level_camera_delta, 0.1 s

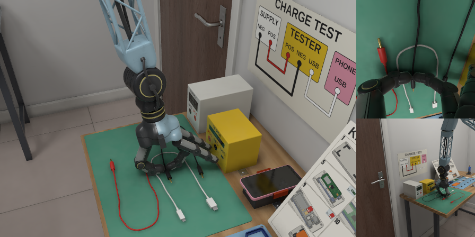R -25 687 677, 19 98 -8, 96 -17 25, 2, tips 0 -21 156, 30 124 157, 0 4 160, -30 124 157. Camera 692, 0 60 80, 100 0 0

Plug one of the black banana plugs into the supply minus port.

R502503501500500499498t500505500i500493506m500497498r500493506
